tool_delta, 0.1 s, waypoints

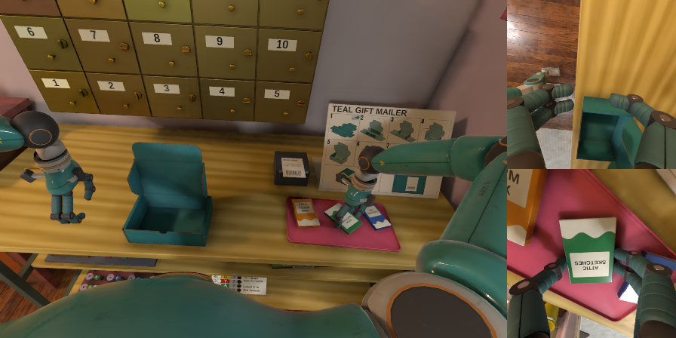R 319 630 499, 0 100 0, 81 0 58, 66, tips 0 -44 146, 12 39 147, -12 39 146. L -411 519 420, 0 100 0, -5 0 100, 46, tips 0 32 130, 12 -31 130, -12 -31 130. Base. Camera 651, 3 66 75, 100 -4 0

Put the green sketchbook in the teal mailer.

R500501499500500500485t500511499i500490499m500490499 L500500501500499500501t500500500i500500500m500501500 B500499500
